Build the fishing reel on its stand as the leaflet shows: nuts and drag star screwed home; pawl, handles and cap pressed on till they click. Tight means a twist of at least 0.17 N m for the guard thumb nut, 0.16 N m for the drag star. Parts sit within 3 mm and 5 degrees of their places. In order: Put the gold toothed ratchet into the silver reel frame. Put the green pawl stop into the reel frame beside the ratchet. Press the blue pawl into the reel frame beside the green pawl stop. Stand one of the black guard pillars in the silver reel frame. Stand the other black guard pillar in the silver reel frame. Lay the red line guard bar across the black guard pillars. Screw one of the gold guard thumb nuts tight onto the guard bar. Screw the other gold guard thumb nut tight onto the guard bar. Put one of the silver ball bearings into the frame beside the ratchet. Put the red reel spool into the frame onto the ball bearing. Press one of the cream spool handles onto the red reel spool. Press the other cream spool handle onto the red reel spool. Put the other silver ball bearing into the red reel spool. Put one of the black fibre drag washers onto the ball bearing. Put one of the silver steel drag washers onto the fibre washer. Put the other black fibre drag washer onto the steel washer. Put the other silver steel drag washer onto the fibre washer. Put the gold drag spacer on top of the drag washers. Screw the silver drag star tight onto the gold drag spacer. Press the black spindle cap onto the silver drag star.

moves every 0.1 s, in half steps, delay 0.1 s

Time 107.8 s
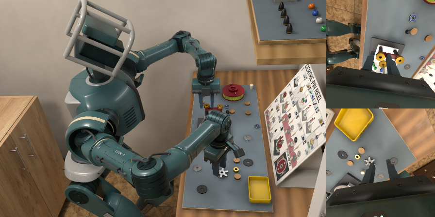C537 R522722450500600500439500421033e473660394 L520719536500600500600500494025e501676608

L502500499500494500500
hold
hold
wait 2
L500500500500548500500
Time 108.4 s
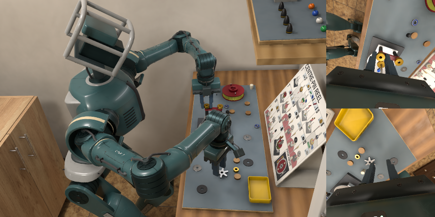C537 R522722450500600500439500421033e473660394 L520719536500600500600500497024e501676608

L500500500500594500500e500500500
L500500500500606500500
L502500499499606498500
L502500499499608498500
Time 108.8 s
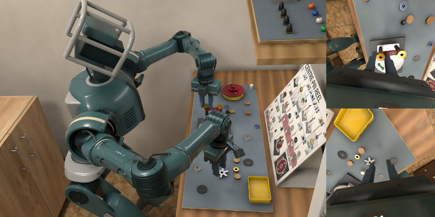C537 R522722450500600500439500421033e473660394 L520719536500600500583500445024e502676608

L502500499500608500500e500498500
L502500499498610501500
L502500499498608499500
L502500499498608499500
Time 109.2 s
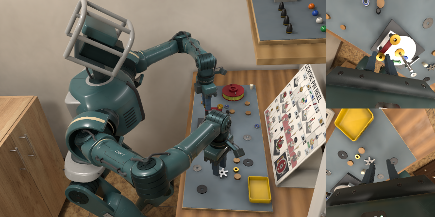C537 R522722450500600500439500421033e473660394 L520719536499600500505500400024e502677608

L502500499498608499500
L502500499498610499500e500500500
L502500499498608499500
L502500499498608499500
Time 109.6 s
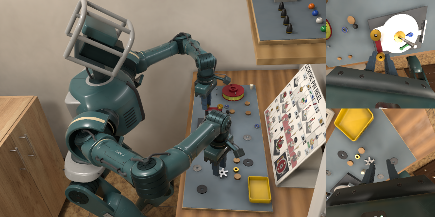C537 R522722450500600500439500421033e473660394 L520719536500600500437500422024e502678608

L502500499500608500500
L502500499500608500500
L502500499498610499500e497498505
L502500499498608499500
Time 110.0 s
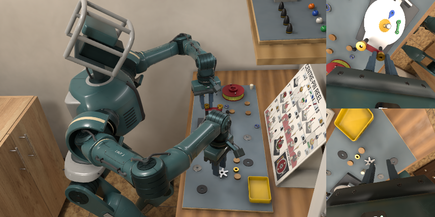C537 R522722450500600500439500421033e473660394 L520719536500600500400500503024e502679608

L500500500500608500500
L500500500499608498500
L500500500499608498500
L500502500500610500500
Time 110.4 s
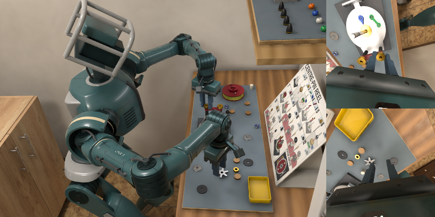C537 R522722450500600500439500421033e473660394 L520719536500600500435500576024e502680608

L500502500500608500500e501498498
L500502500499608498500
L500502500498608501500
L500502500498608501500
